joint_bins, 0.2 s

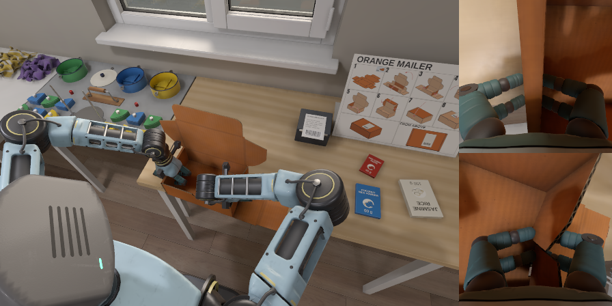R joints 97 25 -117 117 -120 83 -3, 442 -106 2, 42 -25 -87, 12 -94 33, 1, tips 18 -7 108, 19 10 109, -19 8 108, -19 -6 105. L joints 109 38 -124 111 -84 60 -28, 436 129 9, 3 -7 -100, -9 -99 6, 16, tips 19 11 109, 19 -21 109, -19 -21 109, -19 13 109. Torso joints 613. Base. Camera 60 -249 821, 54 23 -81, 30 -95 -7

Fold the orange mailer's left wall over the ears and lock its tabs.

128 128 128 128 128 128 128 0 128 128 128 128 128 128 128 128 128 128 128 128 125 138 130 129 132 122 118 27 128 125 128 128 128 128 128 128 128 128 125 128 128 128 128 128
